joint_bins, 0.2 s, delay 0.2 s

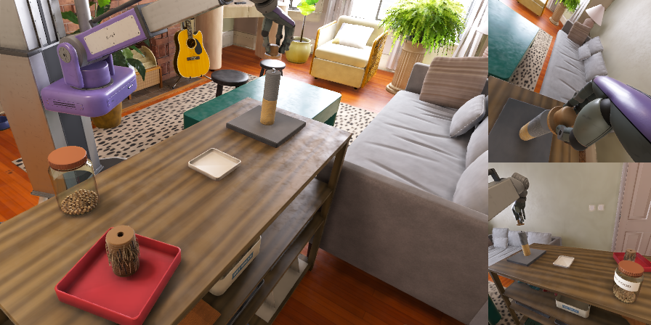R joints 14 115 251 31 -95 -53, 748 -90 281, 0 -1 -100, 68 73 -1, 25, tips 16 25 122, 22 67 123, 4 65 123, -13 60 120, -28 61 108. Torso joints 414. Base. Camera 841 -1162 568, -12 82 -56, 98 19 7

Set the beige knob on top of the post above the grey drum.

128 124 124 128 131 126 29 127 128 128 128 129 128 128 128 128 128 128 128 128 128 128 128 128 128 128
